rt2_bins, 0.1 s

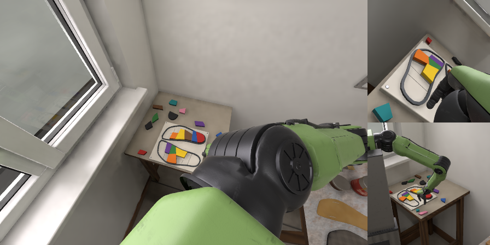R 185 -365 66, 10 -6 -99, 92 39 6, 24, tips 15 19 124, 15 73 125, 6 43 74, -10 40 67. Base. Head -49 56. Camera 97 -54 817, 37 -43 -82, -75 -66 0

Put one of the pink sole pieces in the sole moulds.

0 113 132 122 132 133 117 203 128 128 128 128 128 128 128 128 128 128 128 128 128 128 128 128 128
